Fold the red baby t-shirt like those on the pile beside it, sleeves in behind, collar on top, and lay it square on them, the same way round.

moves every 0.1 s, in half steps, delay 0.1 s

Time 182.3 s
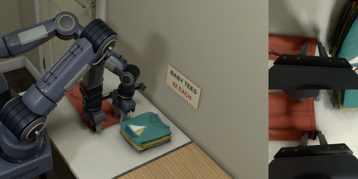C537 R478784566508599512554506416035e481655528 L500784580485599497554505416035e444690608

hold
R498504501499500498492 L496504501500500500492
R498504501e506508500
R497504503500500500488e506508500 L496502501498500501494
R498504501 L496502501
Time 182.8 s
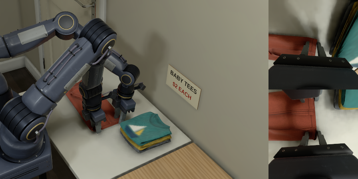C537 R477784566509599513554506416024e481655527 L500784581485599497554506416023e444690608

R498504501497500499493 L494504502497500499493
R496504501 L495504504
R496504501497500499495 L494504502500500500497
R496504501500500500500 L495504504
R496504501500500500496 L495504504500500500496
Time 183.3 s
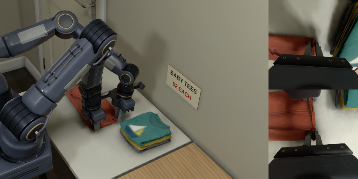C537 R477784567509599512554506416013e481655528 L499784581486599497554505416013e443690609

R497504503
R497506503498500501497 L494504502500500500497
L493504504
R496504501 L493504504
R495506504 L493504504
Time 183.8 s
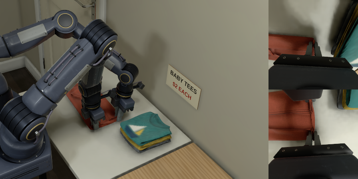C537 R476784568508599512554506416006e481656528 L499784582486599497554505416007e443689610

hold
hold
L496504501
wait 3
R496484501499500498500 L494482502497500499500
R495462504497502497500 L493462504495498497500
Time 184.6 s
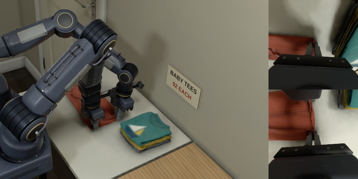C537 R476784568509599512554505416006e480655528 L498784583486599497554505416007e442688611

R492450507494502495500 L494450506495498497500
R490452507495500497500 L492452509495500497500
R489456512495500497500 L490454514495500497500
R488458516495500497500 L488456516495498497500e475480529
R485460519494500495500 L486458517495498497500
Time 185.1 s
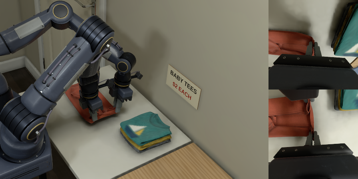C537 R474772571512599508554500416005e477649523 L497772585489599492555500416007e436680616

R484460522494500495500 L484460522494498495500
R483462524495502497500 L481462525494498495500
R482462529495502497500 L480464529495498497500
R478468530495500497500 L480468529495500497500
R477468534494500495500 L479468532495500497500
